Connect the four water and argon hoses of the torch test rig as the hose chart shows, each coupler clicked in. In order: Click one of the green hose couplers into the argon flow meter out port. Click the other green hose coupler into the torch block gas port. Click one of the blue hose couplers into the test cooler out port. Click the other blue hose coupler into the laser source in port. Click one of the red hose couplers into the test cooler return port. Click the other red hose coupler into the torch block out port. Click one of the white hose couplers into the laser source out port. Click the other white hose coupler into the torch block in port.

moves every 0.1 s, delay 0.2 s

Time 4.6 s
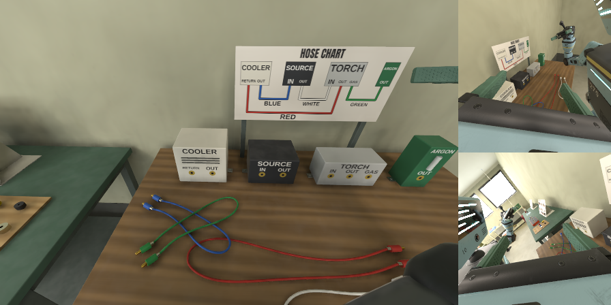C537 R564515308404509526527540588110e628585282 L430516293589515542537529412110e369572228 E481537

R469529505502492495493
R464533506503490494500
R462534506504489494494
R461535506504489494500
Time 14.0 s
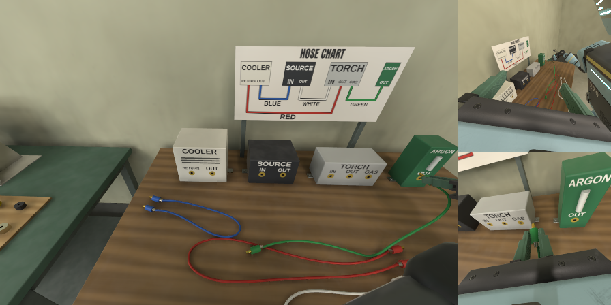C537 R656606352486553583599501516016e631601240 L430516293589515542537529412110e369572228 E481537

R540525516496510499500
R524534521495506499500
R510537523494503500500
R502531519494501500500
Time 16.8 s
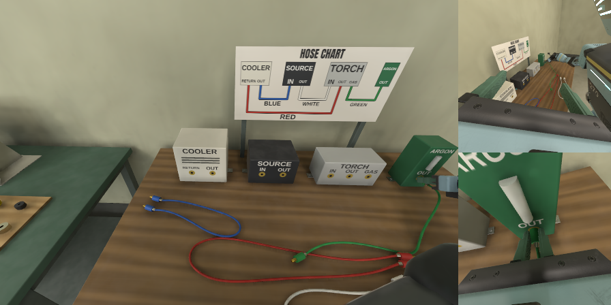C537 R681628373501564576600501498017e633588271 L430516292589515542537529412110e369572229 E481537

R501500502
R500500499502501500500e498507495
R500500498
hold
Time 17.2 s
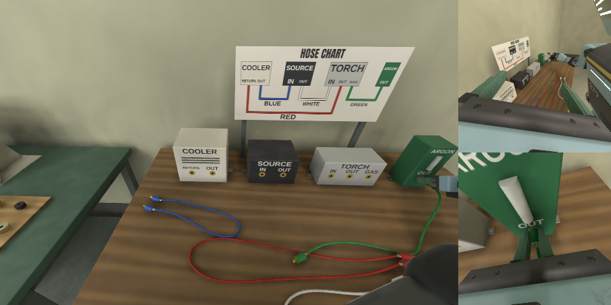C537 R681628372502564577600500498016e633589270 L430516292589515542537529412110e369572228 E481537

hold
R499500500500500500516
R499500501
hold
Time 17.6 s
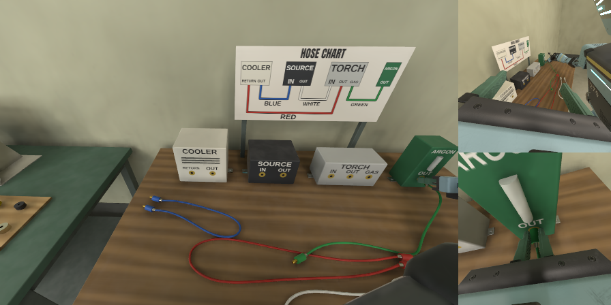C537 R681628371502563577600500497016e632590269 L430516292589515542537529411110e369572228 E481537

R500500501
hold
hold
hold
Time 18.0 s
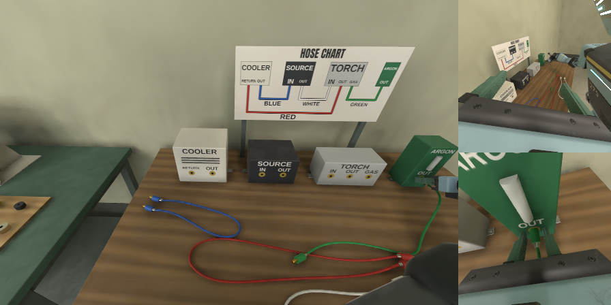C537 R681628372502563577600500497032e632590269 L430516292589515542537529411110e369572228 E481537

hold
R500493493
R499486484
R493480474500497500500
R485477468500493500500
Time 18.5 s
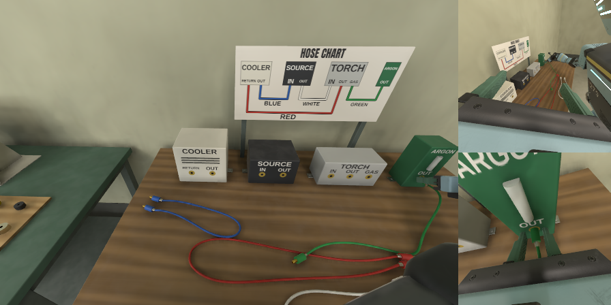C537 R681626370502563577600500497032e633590267 L430516292589515542537529411110e369572228 E481537

R474481470501487500500
R465489476501483500500
R461496483500481500500
R460500486500480500500e496509491
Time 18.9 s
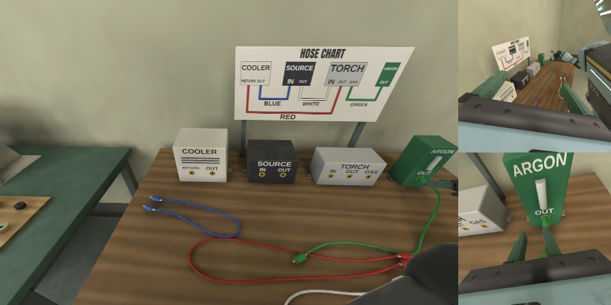C537 R673618358492563578599500510032e635593253 L430516292589515542537529412110e369572228 E481537

R460501487501480500500
R460501487501480500500
R459500487500479500500
R460501487500480500500
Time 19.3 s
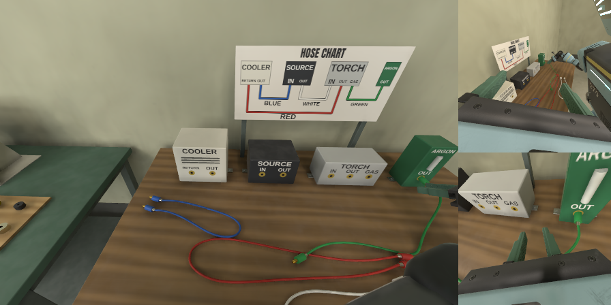C537 R656617351471562573593500538032e634597247 L430516292589515542537529411110e369572228 E481537

R460501487500480500500
R460501486500480501500
R461501486501480501500
R462501486501480500500e497504501
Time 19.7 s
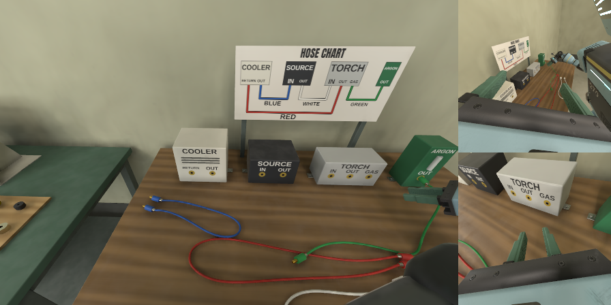C537 R639617346451563561578500563032e633598244 L430516292589515542537529411110e369572228 E481537

R462501486500480500500e497503503
R462500486500481500500
R463500485500481500500
R463501484500481501500
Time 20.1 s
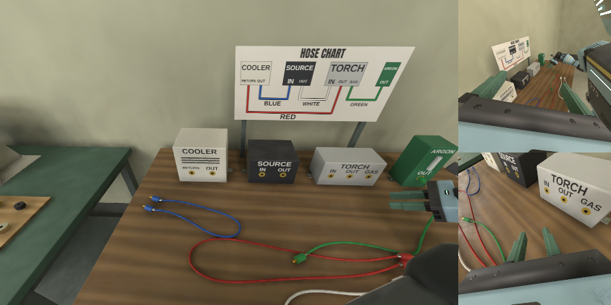C537 R622618340435562544556500583032e632600244 L430516292589515542537529412110e369572228 E481537

R463500485500481501500
R463500485500480500500
R464500485500480500500
R464501484500481500500
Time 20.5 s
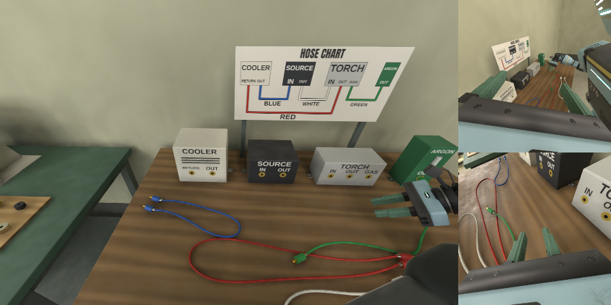C537 R605618333425561524530500595032e632600246 L430516293589515542537529412110e369572228 E481537

R465501485500481500500
R465500485500481501500
R465500485500481501500e497501514
R465500484500481500500e497501516
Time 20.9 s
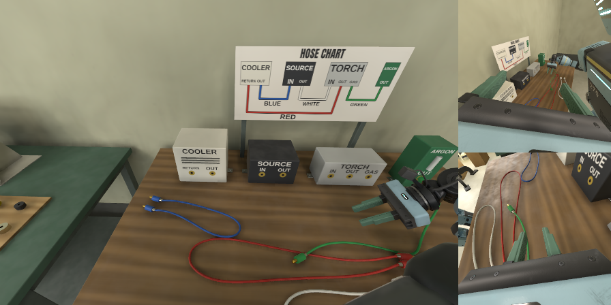C537 R590618326421561501501500600032e632599249 L430516293589516542537529412110e369572228 E481537

R466500484500481500500e497499517
R466501485500481500500
R467505486500483500500
R469510486500485500500e497498516
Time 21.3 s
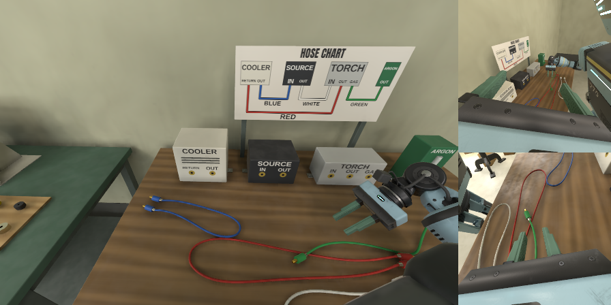C537 R574618319423561479473500596032e631599256 L430516292589516542537529412110e369572228 E481537

R478513490500491501500e501495509
R488515494e501498502
R496510498500500500500
hold
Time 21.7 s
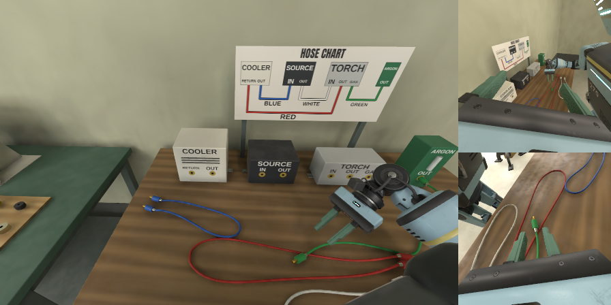C537 R563623314428560465456500590032e630597262 L430516293589515542537529411110e369572228 E481537

hold
R500500500
R499501499500500500497
R494504497
R488508494499500501500
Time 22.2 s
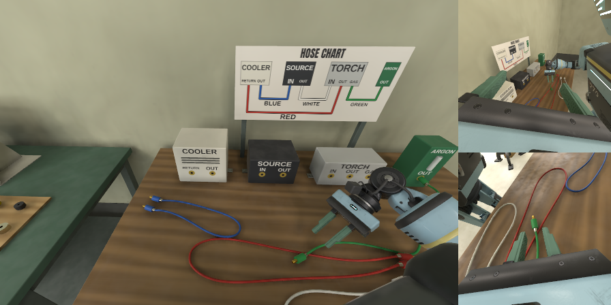C537 R562624314428560465456500590032e630597262 L430516292589515542537529412110e369572228 E481537

R482512491
R479514489500500501497
R481514489
R486512492
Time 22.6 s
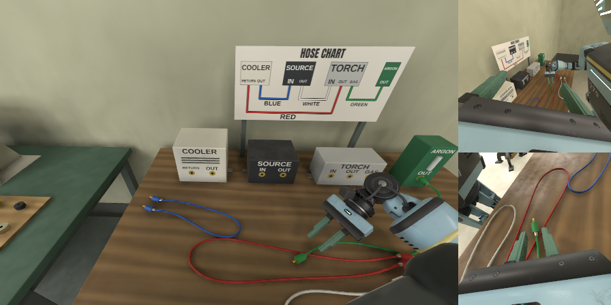C537 R558628311428559464456500590029e629600261 L430516292589515542537529411110e369572228 E481537

R490511495
R493511496
R497509496
R501505494
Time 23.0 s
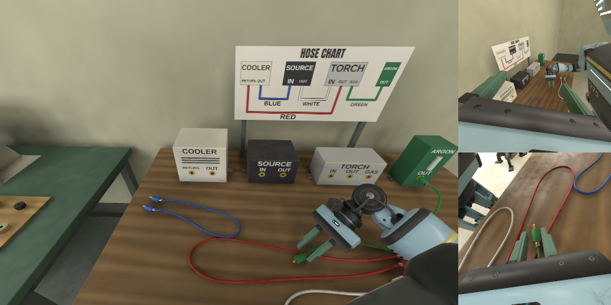C537 R551633308428559464456500590026e626603259 L430516292589515542537529412110e369572228 E481537

R503502493
R504501493
R503504495
R501506497
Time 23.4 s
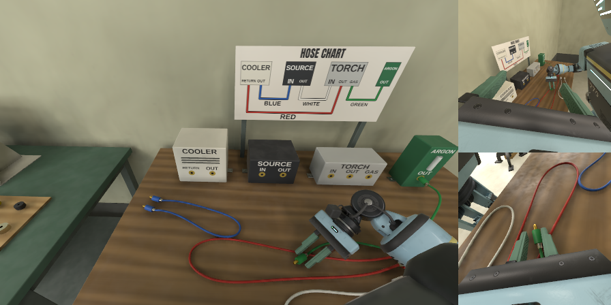C537 R551636305428559465456500590026e626604257 L430516292589515542537529412110e369572228 E481537

R500505499
hold
hold
R500500500500499501474
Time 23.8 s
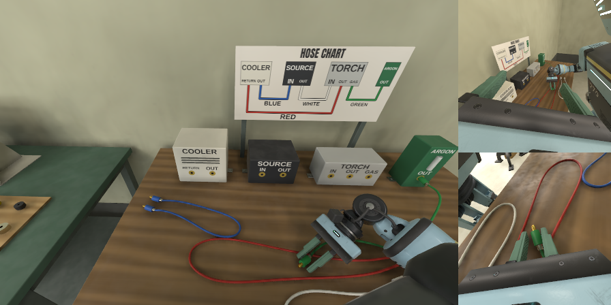C537 R551638304428559464456500590026e627604255 L430516292589515542537529412110e369572228 E481537

hold
R500500500499500500500
hold
hold
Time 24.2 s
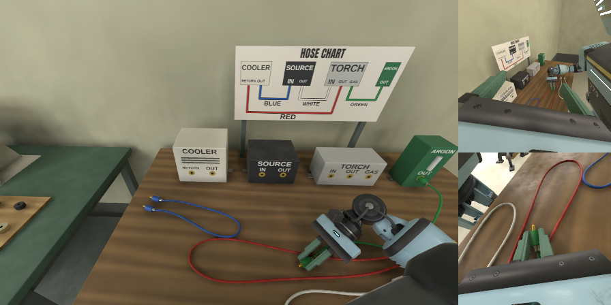C537 R551638304427558464455499589017e627604255 L430516292589515542537529412110e369572228 E481537

hold
hold
R500491500
R500481500
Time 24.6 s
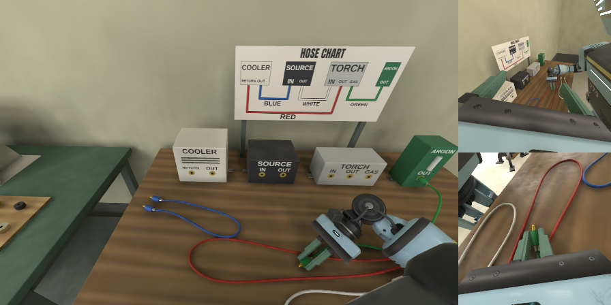C537 R551638304427558464455500589016e627604256 L430516292589515542537529412110e369572228 E481537

R501469500501501500500
R503460502500503500500e508489501
R509458507500508500500e509489497
R514461513500514500500
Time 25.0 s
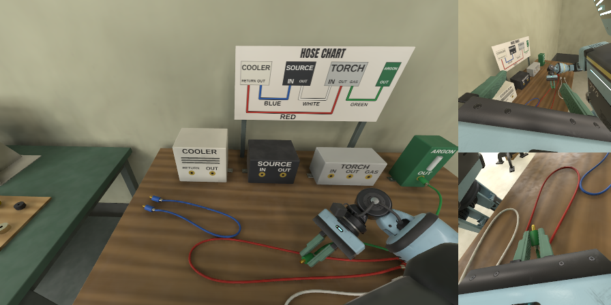C537 R552630304427559465456500590016e629602256 L430516292589515542537529411110e369572228 E481537

R517470516499517500500
R518478517500518500500
R519484517500518500500
R519486517500518500500
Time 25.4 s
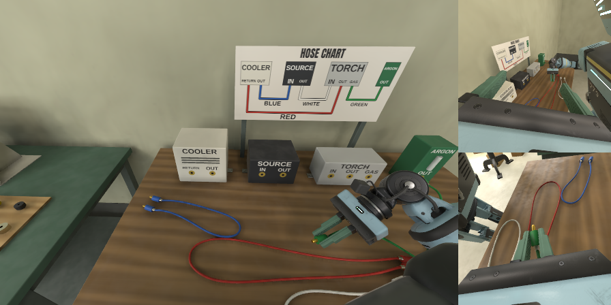C537 R557613309422559478473500596016e633597254 L430516292589515542537529411110e369572228 E481537

R519487517500518500500
R519487517500518500500
R520487518500518500500
R520487518500518500500
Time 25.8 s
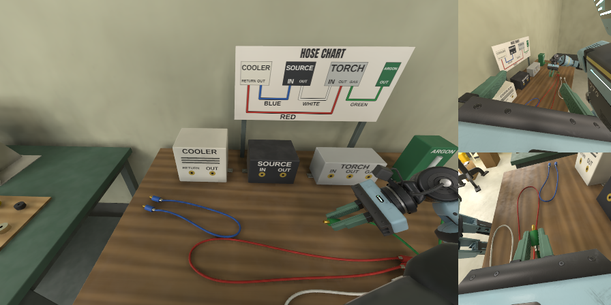C537 R565607317420559500500500600016e633597247 L430516292589515542537529412110e369572228 E481537

R520488517500518500500
R520489517500518500500
R521490517500518500500
R523491517500519500500
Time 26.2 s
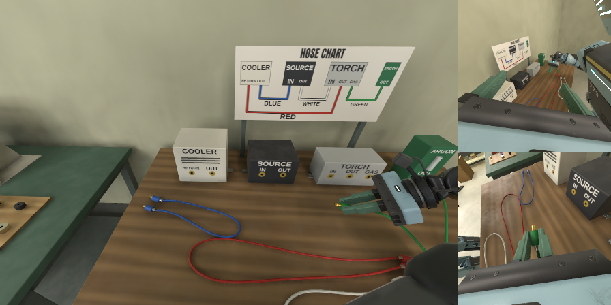C537 R574601324423560522527500596016e633598243 L430516292589515542537529412110e369572228 E481537

R523493516500519500500
R524495515500518500500
R525497515499518499500
R526498515499518499500
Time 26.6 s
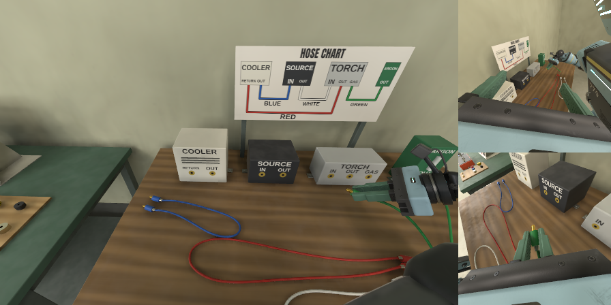C537 R584597332432560542553500585016e633598240 L430516292589515542537529412110e369572228 E481537

R526499515500518500500
R526501514500518500500
R527504513500518500500
R529507513500519500500
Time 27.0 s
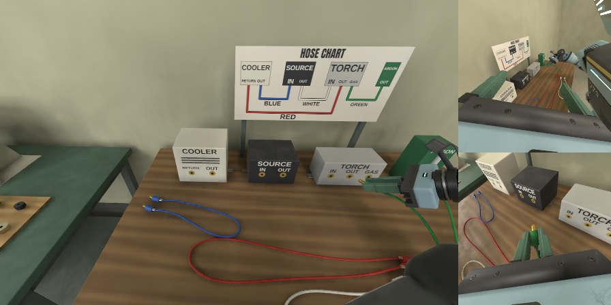C537 R595597338446561558574500568016e633599238 L430516292589515542537529412110e369572228 E481537

R530510512500519500500
R531512511499518500500
R532514511499518500500
R532516511500518500500
